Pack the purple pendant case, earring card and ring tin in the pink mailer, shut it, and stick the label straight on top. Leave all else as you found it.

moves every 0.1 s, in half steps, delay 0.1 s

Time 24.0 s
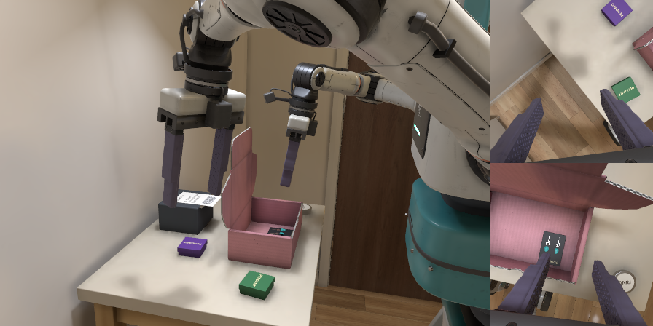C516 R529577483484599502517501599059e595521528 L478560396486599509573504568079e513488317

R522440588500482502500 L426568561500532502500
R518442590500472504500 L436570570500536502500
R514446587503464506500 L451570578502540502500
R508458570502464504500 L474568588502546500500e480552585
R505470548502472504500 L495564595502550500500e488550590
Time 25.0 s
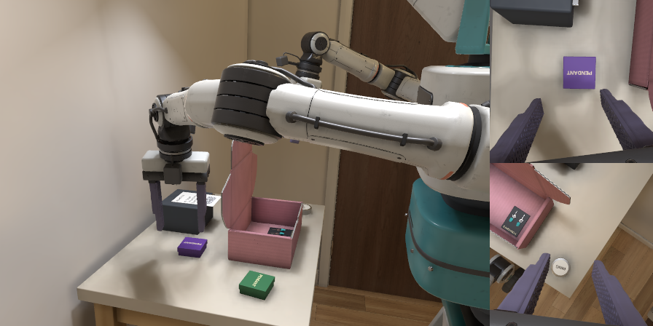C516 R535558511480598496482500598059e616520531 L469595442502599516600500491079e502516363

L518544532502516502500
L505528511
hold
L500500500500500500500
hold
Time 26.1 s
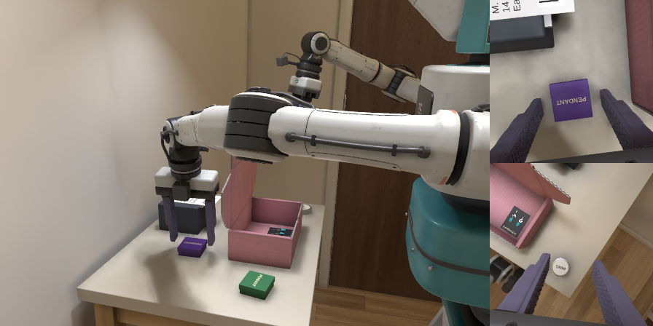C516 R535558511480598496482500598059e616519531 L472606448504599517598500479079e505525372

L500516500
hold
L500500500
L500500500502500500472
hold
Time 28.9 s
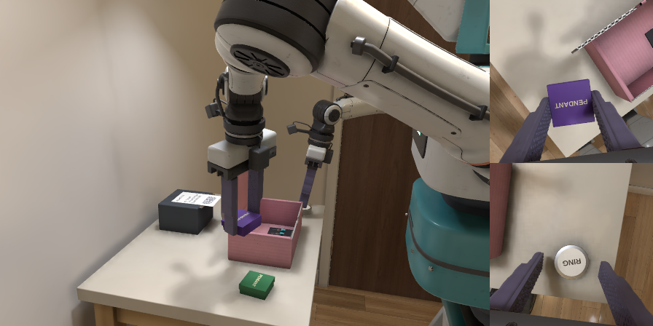C516 R546603509483598504525500597077e628528531 L503578415499598518562487577054e507492331

L551524595493462509500e524476638
L539528598495468509500e530494637
L533528595495472509500e537508627
L525522580497478506500e536514601
L519516558498484504500
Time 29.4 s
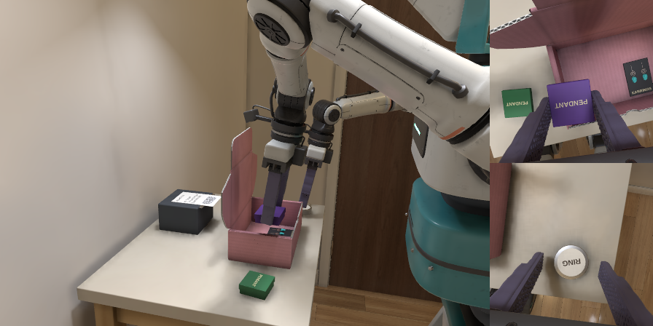C516 R546603509483598504525500597077e628528531 L517585440486599506532498595054e515487368

L509508529
hold
L498498502502500500500
hold
L500504500
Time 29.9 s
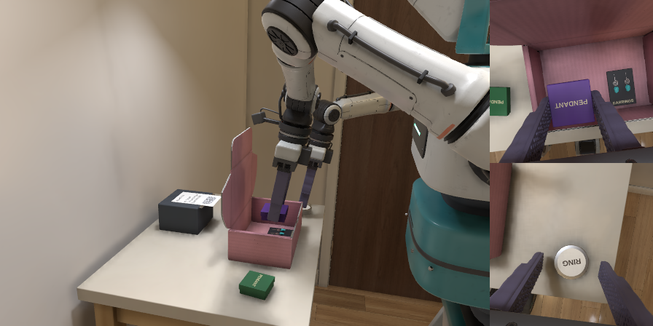C516 R546603509483598504525500597077e628528531 L519587448484599505525500597054e518489377

L500530500
R500502500 L502560500
R500516502 L502578500500500502500
R500530502 L500580500e488552521
R500530500 L500564500e483552510
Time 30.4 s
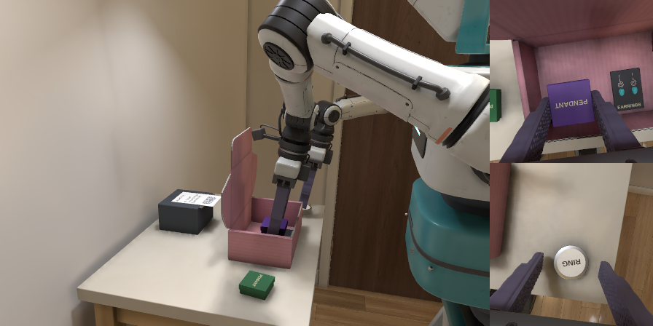C516 R546605509483598504525500597077e628528531 L520599448483598505525500597054e517495381

R498524500 L500544500500500500500e487542506
R500514500 L500520500
L502506500
hold
R500500500500500500471 L500500500500500500510
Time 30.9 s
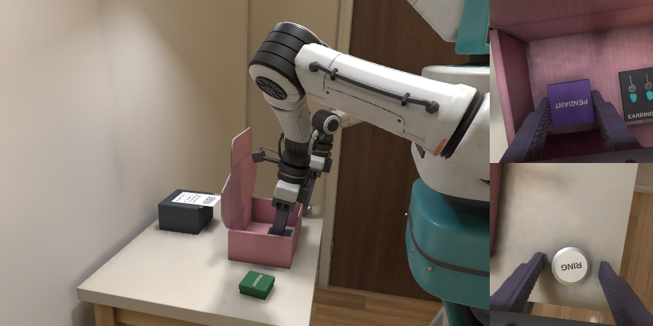C516 R546610509483598504525500597077e627529531 L520609448483598505525500597054e515504383

L498500500500500500509
hold
hold
hold
hold
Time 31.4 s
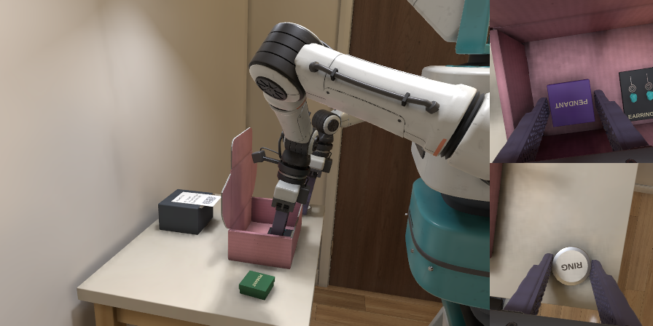C516 R546610509483598504525500597051e627529531 L520609448483598505525500597063e515504383

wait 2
R498472498 L502472500
R493442495 L502440500
R475424479500502498500 L500414498
R455420461 L497402494500502500495
R442424448 L488408469498508500500e498446450
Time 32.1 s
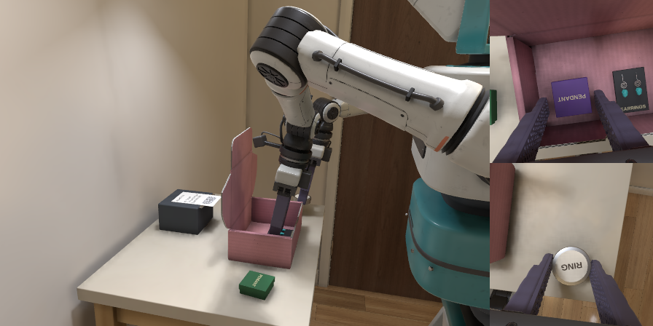C516 R544600507483598504526500597051e625528531 L520598448483598505525500597063e515498379

R437436439e405480499 L481418442498514500500e492446426
R433452427e396478490 L477428426498518502500e486454409
R430470419e393484482 L475434418498520502500e487464401
R432488415 L472438417498520502500e490472396
R435502411 L472440417498520500500e496480394
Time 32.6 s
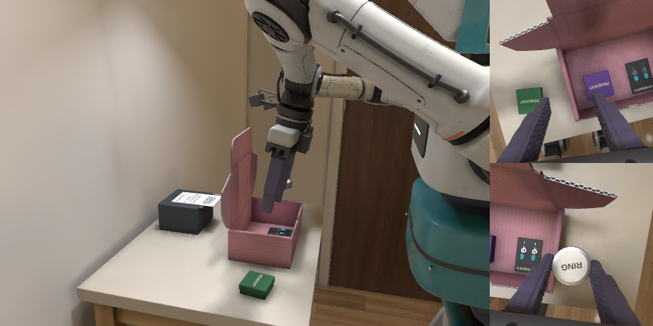C516 R526584489484599505526500596051e598523529 L515575432482598507538501592058e512484358

R439512410 L472442415500526500500e499490387
R444516414 L475446418502530500500
R456514429498498502500 L482458434500528500500
R468512449 L489470453500522500500
R483506476 L494484479
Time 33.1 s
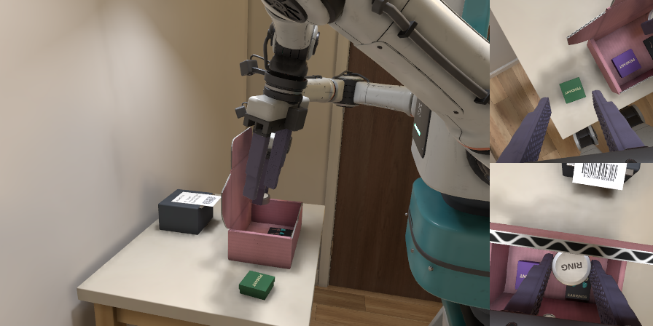C516 R511586466484599505526500597051e573523518 L508560410483598513560500580058e512483328

R495502493 L497496494498502500500
R500500500
hold
R500504500
R500530500
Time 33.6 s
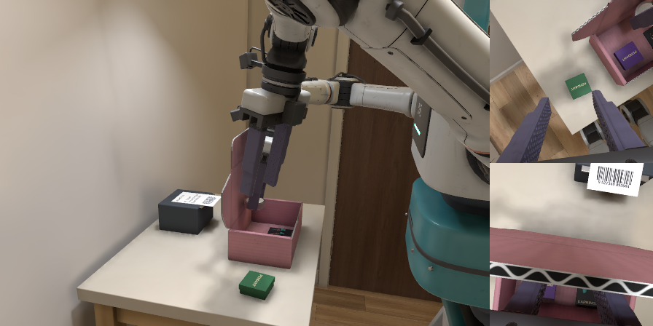C516 R508587463484599504526500597051e570524516 L507558407484598513564500577058e513484324

R500560502502500502500
R500580502
R500582500e500532498
R502564500
R500542500500500500510
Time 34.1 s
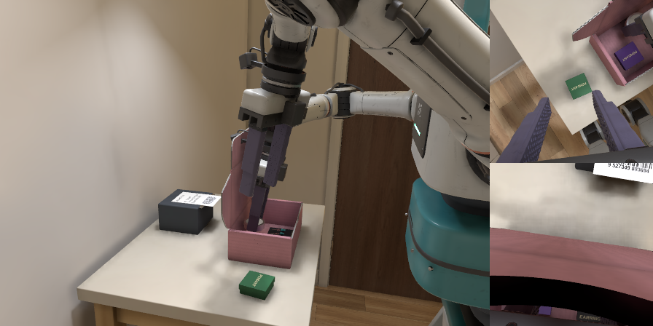C516 R508604463483598505525500597051e570531515 L507558407484598513564500577058e513484324

R500522500500502500509
hold
hold
hold
R500500500
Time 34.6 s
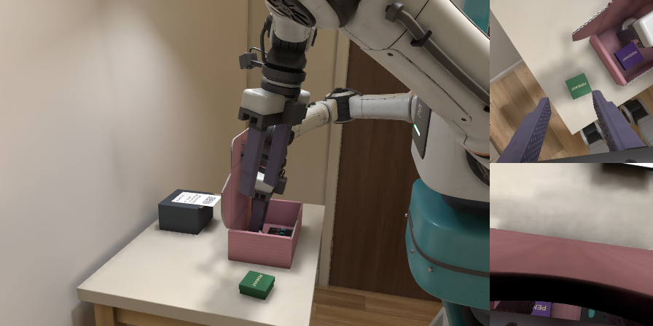C516 R508609463483598505526500596061e570534515 L507558407484598513564500577058e513484324

hold
hold
R500466500
R500430500
R503402506 L500500498
R510392515500500500500
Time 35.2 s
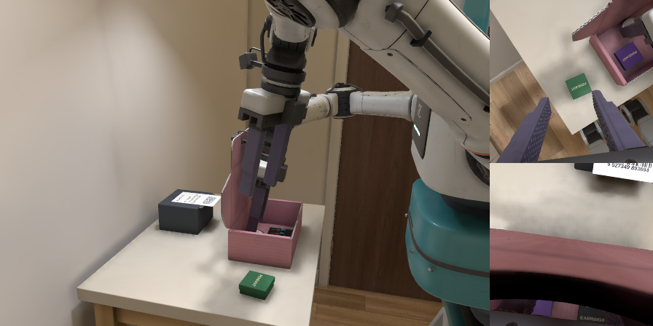C516 R509599463483598505526500596060e570531516 L507558407484598513564500577058e513484324

R525404545500500504500e548452533 L500500500
R543424576499500506500
R551436591499500506500
R551444595500496504500
R551446595500484504500
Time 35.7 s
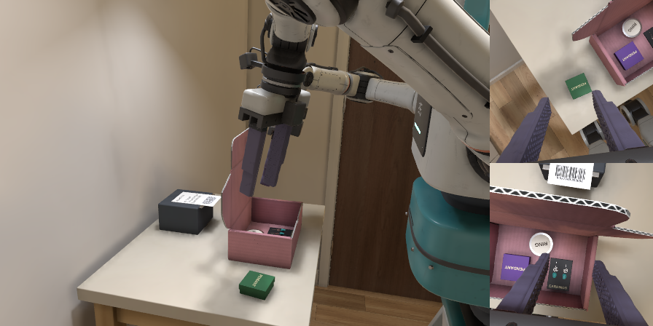C516 R518576480478597504526502597060e586521525 L507558407484598513564500577058e513484324

R551446595502472502500
R551446597504462498500
R549446593504454496500
R541456574504458496500
R530470553504468496500
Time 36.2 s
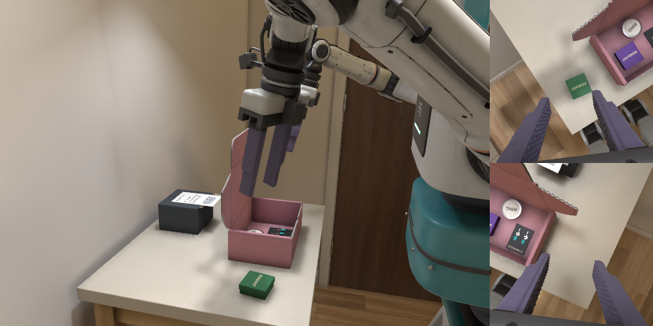C516 R532561506477597498493501600060e613520531 L507558407484598513564500577058e513484324

R515484528502484496500
R503494510502496498500
hold
hold
B499500500
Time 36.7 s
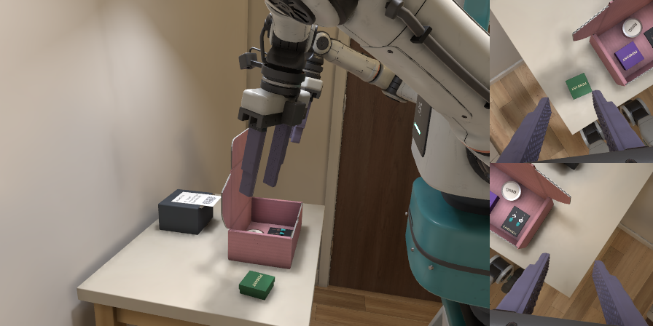C516 R535558511479598497483500598060e616520531 L507558407484598513564500577058e513484324

B490500495
B475500488
R506498499 B462501482
B458501480
B464500482
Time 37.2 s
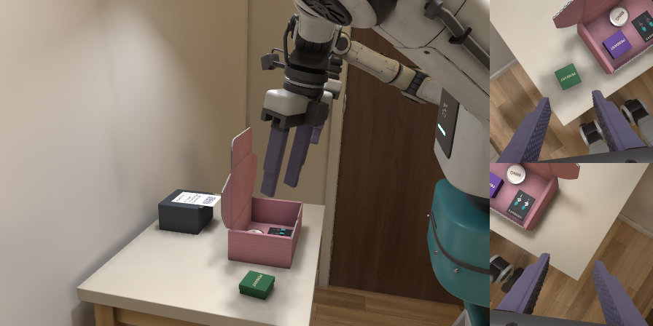C516 R551558510479598498487499599060e630520528 L519558407485598514567500574058e519484324

B479500490
hold
hold
hold
hold
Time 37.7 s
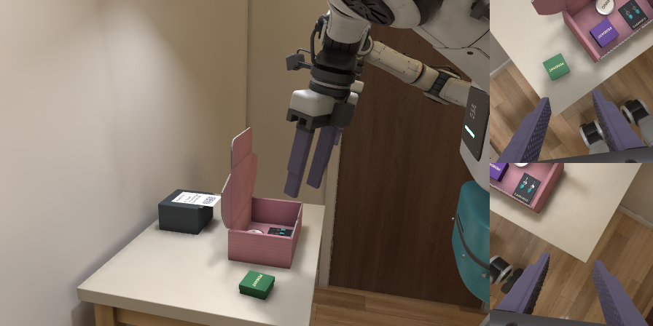C516 R561558508479598498489499599060e644520523 L526558407485598514569500573058e527483323

hold
hold
hold
R475500493504484500480 L485500512496514500482
R448500488508466497500 L469500526494530501500
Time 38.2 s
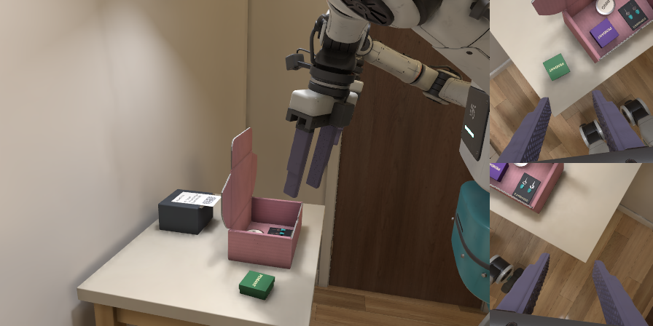C516 R561558508479598498488499599060e644520523 L526558407485598514570501572058e526484323

R426502482509452495500 L452502538490542503500
R413502480511444495500 L442502543488550503500
R411502478512442497500 L439502547488552503500
R411502478512442497500 L439502547489554505500e491516559
R409500478512440497500 L441500547489554505500e497514561
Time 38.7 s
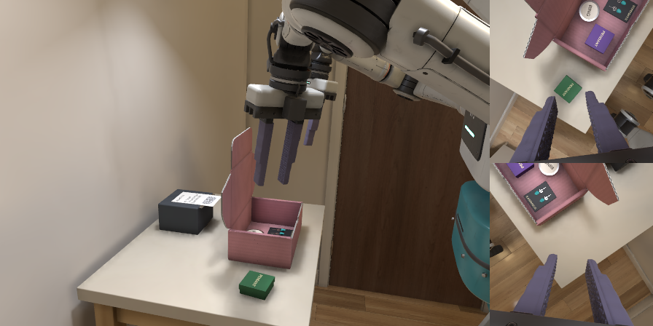C516 R539558503485599499442492581040e621517521 L512558418489599509593507535040e522489335

R409500478512440499500 L441500547489554505500e497518565
R409500480514442498500 L439500547489554505500e500522566
R411500480514444498500 L441500545491552505500e504522568
R426500482510452499500 L452500536492542503500e507520558
R446498488508466499500 L465500524494530503500e507512541
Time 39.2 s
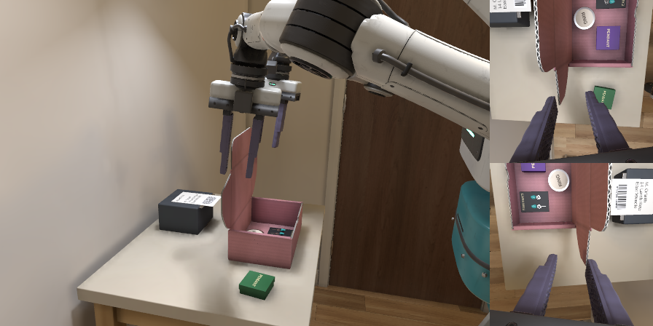C516 R514558497489599502408489537040e595514509 L496558431490599504598511485040e522495354

R473498497504482502500 L481500514496516504500
R492500499
hold
hold
hold
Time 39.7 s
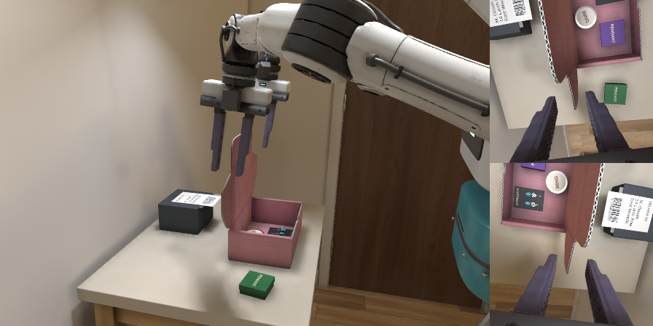C516 R509558496488599503404488525040e588513503 L492558433488599503596512474040e523496360

hold
R502522502 L502522500502500498500
R502546502500500498500 L504544500
R502554500500500496500 L502552500500500496500
R502546500500500496500 L502546500
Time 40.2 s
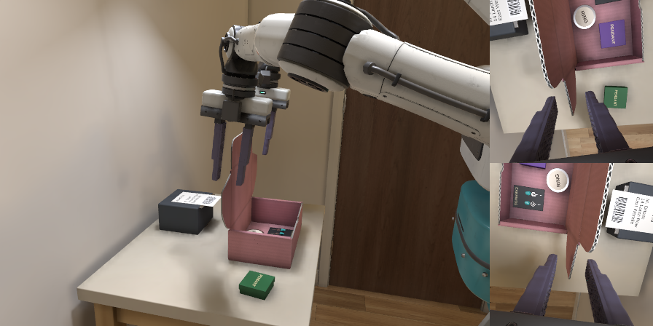C516 R509565496489599503404489525040e589515504 L493565433489599503596511474040e522499359

R502526500 L502528500
hold
hold
R500498500500500500460 L500500500500500500460
R498500500
hold
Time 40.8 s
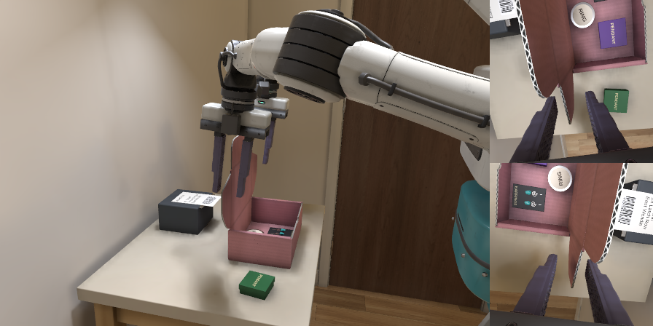C516 R510570496491600503404490525040e589518505 L493570433490599503596510474040e520502359

hold
hold
hold
hold
hold
R506500497498518500500e504494504 L504500500502482498500
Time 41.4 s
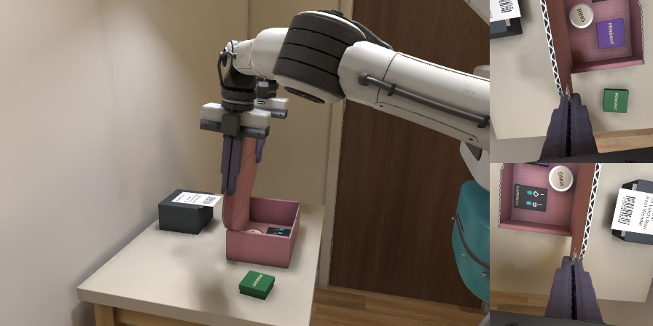C516 R510570496491600503404490525002e589518505 L493570433491600503596510474002e520502359

R510500497496536500500 L510500499504462498500
R513500492496552500500 L516500498504448498500e504488500
R515502490494564499500 L518500500504438496500e506486501
R515502488494566499500 L521500504504432496500e505492506
R515502486494568499500 L519500506504432496500e505492507
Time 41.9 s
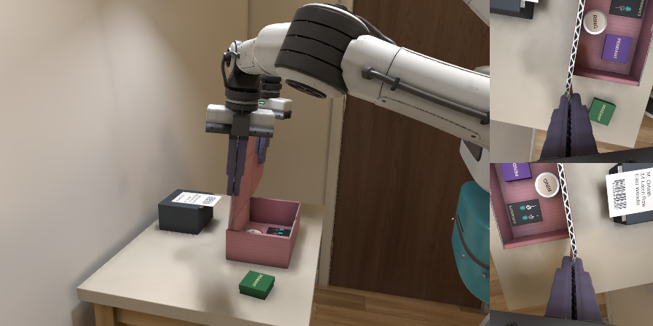C516 R512570494492600502420492559002e590518506 L496570433492600503599508512002e521500358

R512500484494568499500 L519502508504432496500e507492509
R510500483496568498500 L517500510504432496500e507492511
R508500481496568498500 L516500512504432496500e508494513
R508502481496568500500 L516500514504432498500e508494515
R506502481496564502500 L514502515504436500500e508494513
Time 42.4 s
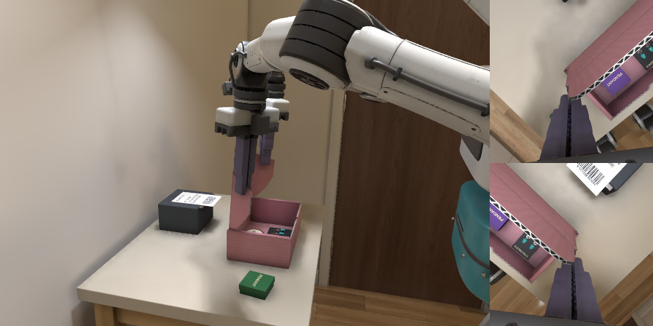C516 R515570490494600502472496596002e591518506 L501570435494600502572503570002e523498361

R504502481496560504500 L514502515506440501500e509486509
R504504481497554508500 L514502513507446505500
R506506485498546514500 L515504510507454509500
R511508489500534518500 L517506506510466513500
R515510490503522522500 L518508502510478517500
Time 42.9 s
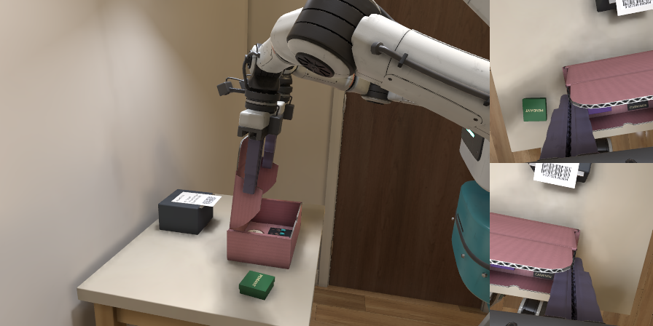C516 R517571485489599503525500597002e594520509 L505571438488599503525500597002e525494363

R517514492503514526500 L520512498509486523500
R519516494505508530500 L522514496509492527500
R524520495508504531500e564514531 L523518493510496531500e525462503
R524522495510500533500 L523520493508500531500e532462514
R524526497512496535500 L523524491508502533500
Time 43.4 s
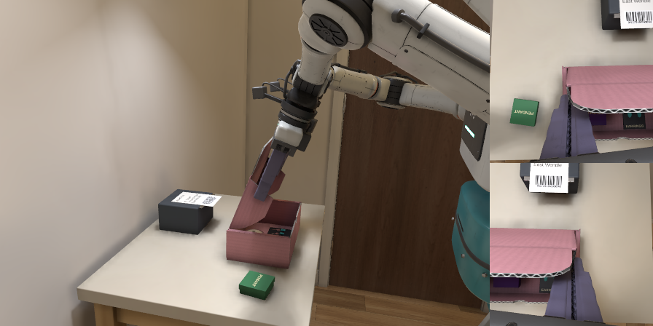C516 R522574483463593510536504593002e609524517 L510574438463592510514495599002e530485361

R522528497514494537500 L521526492506506538500
R520530500516490534500 L519526492502508538500
R518528502517488528516 L515524492500510534500e528504551
R510518501512492517500 L509514495500508520500e511510529
L502506498501502506500
